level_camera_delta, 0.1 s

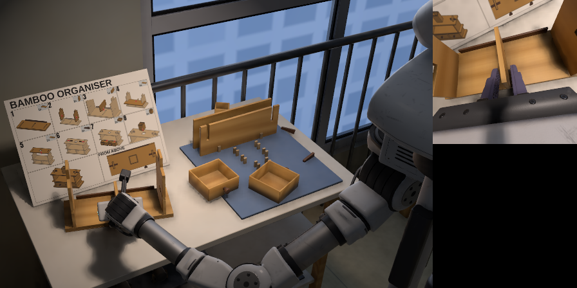R -226 1038 1156, -19 64 74, 97 0 24, 22. Base. Camera 1081, 2 58 82, 100 -3 0

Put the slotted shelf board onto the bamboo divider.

R504484484 B500500500
